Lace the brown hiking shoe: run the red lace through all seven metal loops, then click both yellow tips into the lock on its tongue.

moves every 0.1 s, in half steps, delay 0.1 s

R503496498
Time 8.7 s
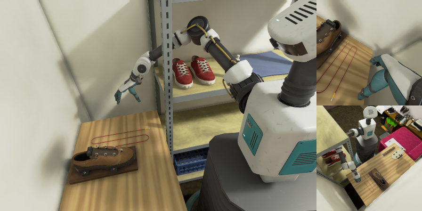C538 R447635431500600500400500496096t515488623i521606624m504606625r487607622l472604602e541551443

Rm500498500
Ri498500500m500481499r500489501l500498501
Ri496500500m500456485r500458494l502476507
Ri495500500m502444462r502436467l506446496
Rm502457456r503448447l507438468
Ri498500500m502481468r502476454l504461454
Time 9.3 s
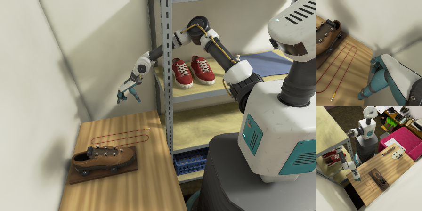C538 R447635431500600500400500496076t515488623i517605624m505553601r488551604l476565606e541551443

Rm501495486r501496475l502487462
Rm500499494r500500493l500501483
Rm500500495
R502494499r500500498l501500498
R499482503499500503500
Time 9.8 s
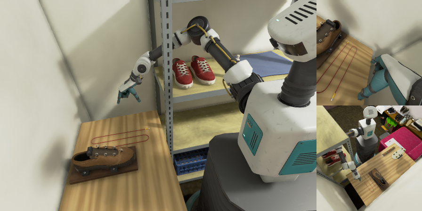C538 R447635431500600500400500496072t515488623i516605624m506543575r490540568l478539561e541551443

R494460513498500508500
R492436526495498515500
R491412536491498519500
R493396543488496523500
R495382547488494528500
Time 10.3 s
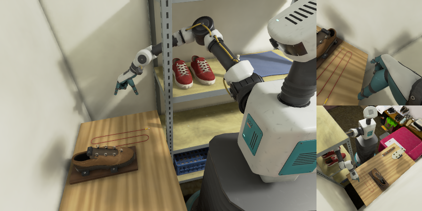C538 R444621437490599495401490495072t515488623i516605624m506544574r490540566l479539560e547552447

R501376548489492532500
R508376549486490536500
R513378550485488537500
R517390545486488536500
R519402540488488535500
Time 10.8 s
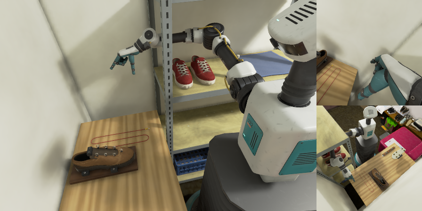C538 R444592449464592483408462490072t515488623i516605624m506544574r490540566l479539560e561561455

R520416530491490533500
R519434524493492527500
R514454515495494519500
R509476507
hold
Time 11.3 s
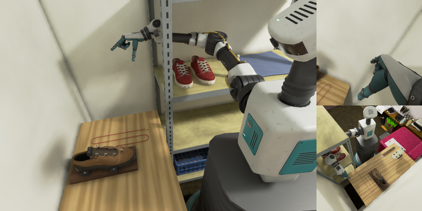C538 R447576456446580474420441487072t515488623i516605624m506544574r490540566l479539560e566571459

R502496496
hold
R503496498501500502500
hold
B499501496
B496502486
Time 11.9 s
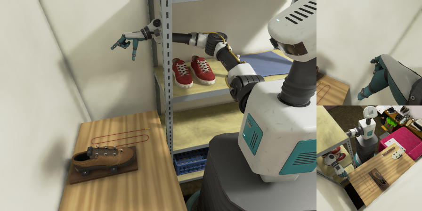C538 R447575456445579474420441487072t515488623i516605624m506544574r490540566l479539560e566572459

R504496495 B492504474
B489507463
B486509453
B483511443
B481512436
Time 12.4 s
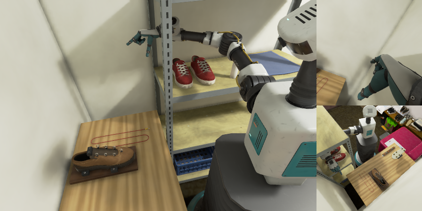C538 R469575469442579481420441497072t515488623i516605624m506544574r490540566l479539560e585572457

B480513429
B478514424
B477515421
B477516419
R503494494500500500500 B477515421
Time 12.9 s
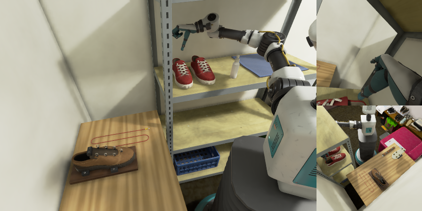C538 R521575488439579497422441519072t515488623i516605624m506544574r490540566l479539560e628572446

B478515423
B479514427
B481513434
B483511440
B485509449
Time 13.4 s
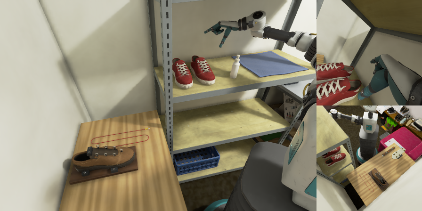C538 R576575491441579513430441539072t515488623i516605624m506544574r490540566l479539560e668572422

B488507459
B491505470
B495504481
hold
hold
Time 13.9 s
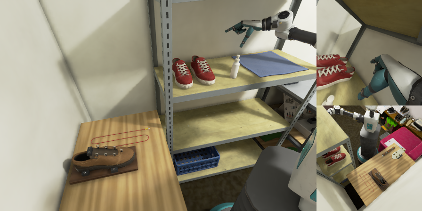C538 R601575488443579521435441547072t515488623i516605624m506544574r490540566l479539560e686572406

hold
hold
hold
hold
hold
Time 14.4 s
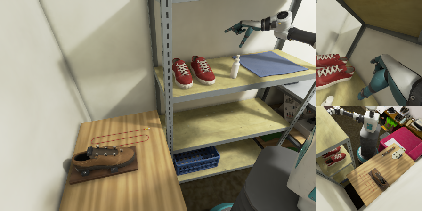C538 R600575489443579520435441547072t515488623i516605624m506544574r490540566l479539560e686572406

hold
hold
R498496497
R493494492504498500500
R482488485510496501500
R469482479517496502500
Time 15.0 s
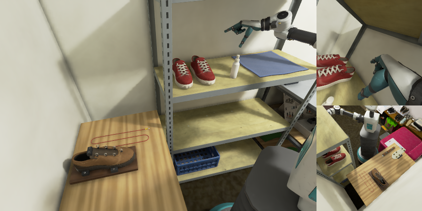C538 R599575488443579521434440546072t515488623i516605624m506544574r490540566l479539560e686571406

R458476471523494503500
R446472464530492503500
R440466457534492506500
R436464447538492506500
R435460436541494506500
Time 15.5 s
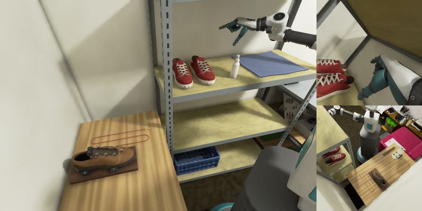C538 R587569481439571535434430528072t515488623i516605624m506544574r490540566l479539560e686571405

R434460427543494507500
R438460423543496507500
R442464418542500505500
R449466414540502502500
R458470409538504501500
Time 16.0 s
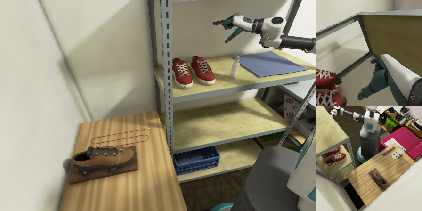C538 R572559465436553556436423499072t515488623i516605624m506544574r490540566l479539560e687572405

R466476411537504499500e504512502
R475482415533506497500
R481496421527506495500
R487486431526506494500
R492494435522506494500
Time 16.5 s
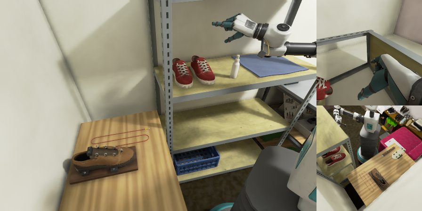C538 R566555445440536571434427481072t515488623i516605624m506544574r490540566l479539560e687572404

R495498445519506493500
R497500455513504495500
R498500469510504497500
R498498480505502497500
hold
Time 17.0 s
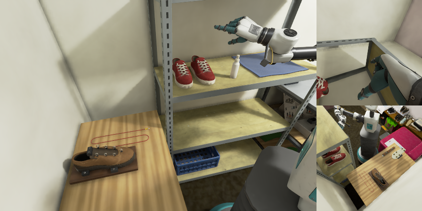C538 R566555435444529578430433475072t515488623i516605624m506544574r490540566l479539560e688572404

R495496496502500499500
hold
hold
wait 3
B500500504
B500500512
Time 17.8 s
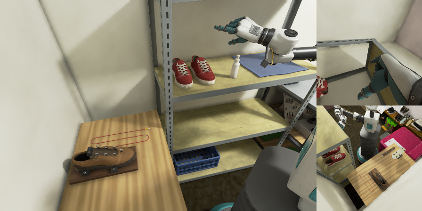C538 R566555434445529578430434475072t515488623i516605624m506544574r490540566l479539560e688572404

B500500522
B500500530
B500500539
B499500547
B499500554
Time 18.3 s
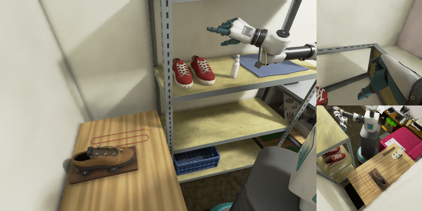C538 R554555430438529573432434468072t515488623i516605624m506544574r490540566l479539560e678572411

B500500561
B500500567
B499500571
B499500576
B499499580
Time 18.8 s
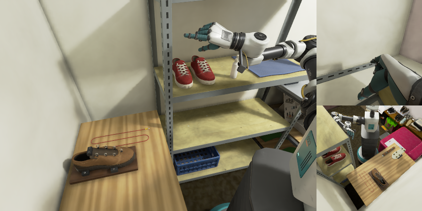C538 R527555414423529557441434454072t515488623i516605624m506544574r490540566l479539560e653572423

B500499583
B500500583
B500500583
B499500584
B499500582
